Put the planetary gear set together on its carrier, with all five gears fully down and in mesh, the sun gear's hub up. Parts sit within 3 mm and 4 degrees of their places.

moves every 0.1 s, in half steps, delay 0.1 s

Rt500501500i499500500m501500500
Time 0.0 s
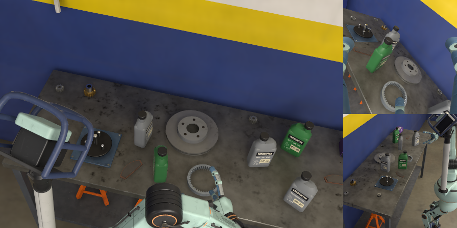C551 R553834433451517586586495550142t500418647i571541647m429541647e515770381

R500504518498500502500t500512500i490494500m510494500
R500512544496502503500
R502520577491504507500t500511499i491495499m509495499
R503528601485504510500t500507499i491495499m509495499
R503530615477508509500t500506500i490495500m510495500
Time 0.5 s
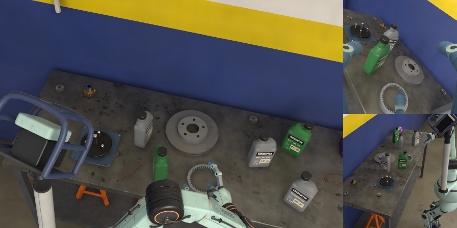C551 R553838445451519585587501549122t500431647i560534647m440534647e516770385

R502530619471512508500t500505500i490494500m510494500
R500528619463516503500t500506500i489494500m511494500
R500528619454520496500t500507500i490494500m510494500
R498522603450522485500t500508500i490494500m510494500
R497516582447524475500t500508500i490494500m510494500
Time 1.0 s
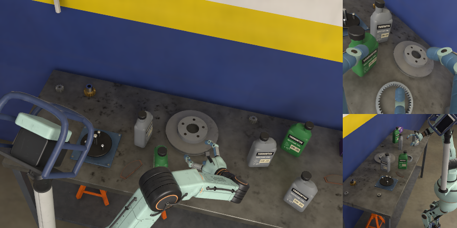C551 R553847477461547579592518535092t500441646i545526647m455526647e512771395

R498510560450524467500t500508500i491495500m509495500
R500506548452522463500t500509500i496497500m504497500
R500506548453522461500t500510500i497498500m503498500
R498508558453524461500t500501500
R498512572460524464500t500508499i486492497m513492497
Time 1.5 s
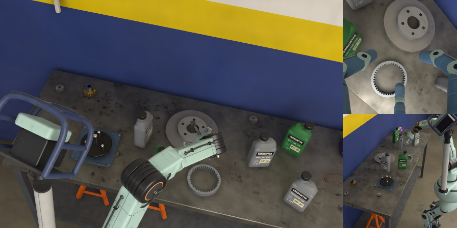C551 R553851492495585552599499511069t500454647i536520647m464520647e500768400

R501518585468524469500t500505500i499500500m501500500
R502518579480520481500t500505500
R502516563491512491500t500502500
R501510534497506496500t500501500
R500504512
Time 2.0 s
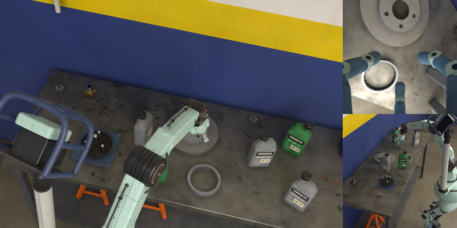C551 R554856511518593532598482497063t500459646i534520647m466520647e500776416

hold
hold
hold
B502503504
B506507510
B510512516
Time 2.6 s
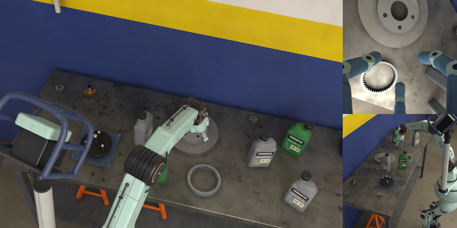C551 R553856512519593532598481497063t500460646i534520647m466520647e500777418

B514517521
B517521527
B520525533
B523529538
B525532541
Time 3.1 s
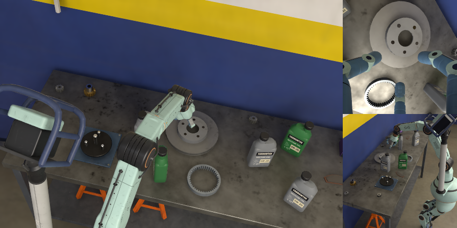C551 R536856531516593534598481506063t500460646i534520647m466520647e492777432

B527533544
B529536547
B529538549
B530539550
B530539550
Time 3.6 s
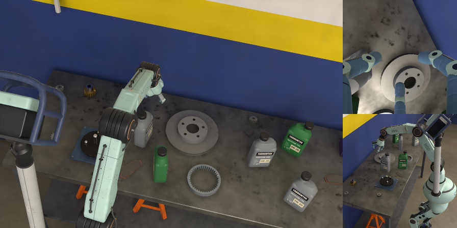C551 R501856561510593536596481523063t500460646i534520647m466520647e474777457

B529538549
B528536547
B527534545
B526532542
B524529538
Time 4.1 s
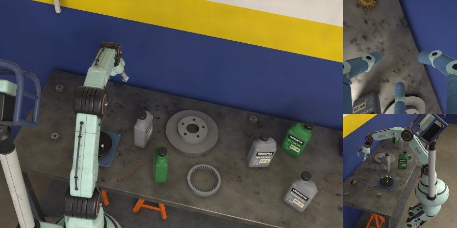C551 R456856587503593537590481540063t500460646i534520647m466520647e449777479

B520525533
B517522529
B514518524
B511513517
R502500500 B507508510
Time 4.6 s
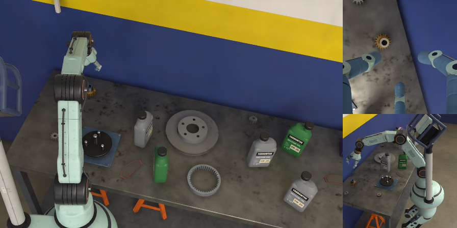C551 R425856599499593537584481550063t500460646i534520647m466520647e431777491

B503503504
hold
hold
hold
hold
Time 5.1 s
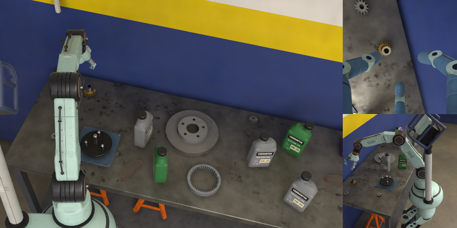C551 R420856601498593537583481552063t500460646i534520647m466520647e428777493

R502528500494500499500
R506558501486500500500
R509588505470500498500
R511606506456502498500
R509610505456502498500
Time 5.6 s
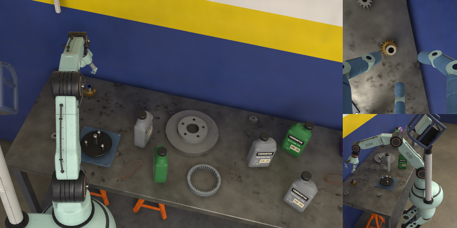C551 R421867600499597526583487554064t500460646i534520647m466520647e428783501

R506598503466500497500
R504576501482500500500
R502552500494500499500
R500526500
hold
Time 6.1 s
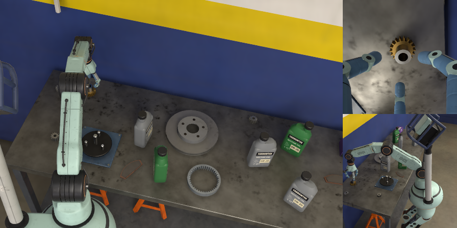C551 R423891601500600500583500555064t500460646i534520647m466520647e428803517

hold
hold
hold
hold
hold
